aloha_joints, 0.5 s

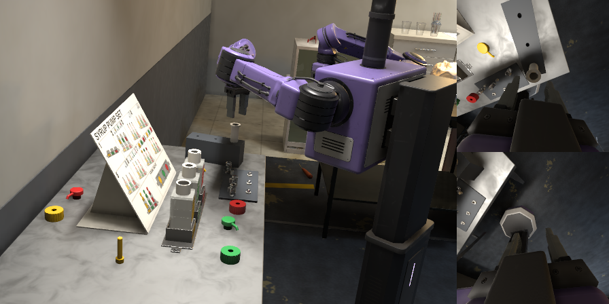R joints 82 80 118 137 -28 -132 108, 339 -269 263, 0 0 -100, -2 -100 0, 52. L joints 99 -2 80 59 -44 -104 92, 548 -67 192, -1 1 -100, -1 -100 -1, 54. Torso joints 762. Base. Camera -546 1338 705, 58 -73 -35, -76 -64 8
[1.728, -0.039, 1.396, 1.026, -0.767, -1.824, 1.602, 0.57, 1.423, 1.402, 2.066, 2.393, -0.481, -2.306, 1.878, 0.55, 0.762, 0.000, 0.000, 0.000]

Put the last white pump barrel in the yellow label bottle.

[1.695, -0.047, 1.385, 1.014, -0.810, -1.782, 1.580, 0.57, 1.421, 1.403, 2.066, 2.393, -0.485, -2.303, 1.874, 0.55, 0.762, 0.000, 0.000, -0.001]
